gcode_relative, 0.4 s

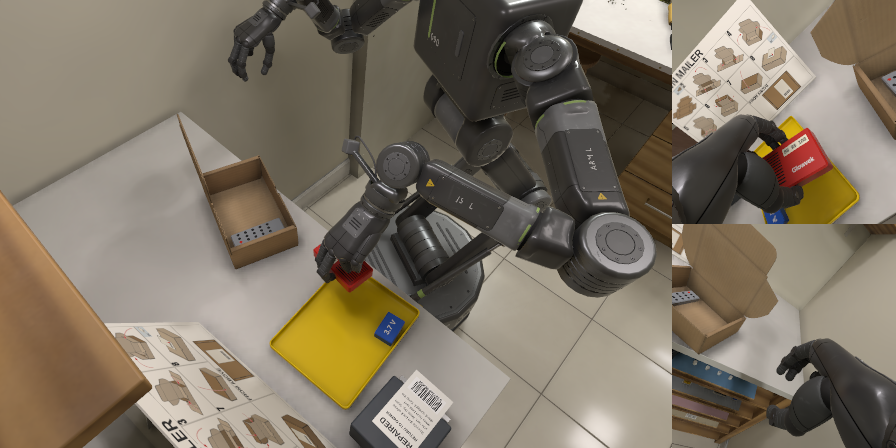R 442 -217 1005, 19 8 -98, 93 30 21, 41, tips 15 19 124, 24 75 125, 6 75 125, -10 40 66, -21 39 59. L 412 321 963, 0 0 -100, -93 -36 0, 53, tips 15 -14 125, 24 -81 126, 6 -81 125, -10 -43 55, -22 -42 50. Base. Camera 572 712 1664, -20 -55 -81, -94 33 1

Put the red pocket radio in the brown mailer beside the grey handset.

T1 G91 G1 X0.0 Y0.0 Z0.0 A0.0 B0.0 C0.0 S40.8
T2 G91 G1 X23.3 Y-23.0 Z2.2 A0.1 B-0.2 C-16.4 S37.8
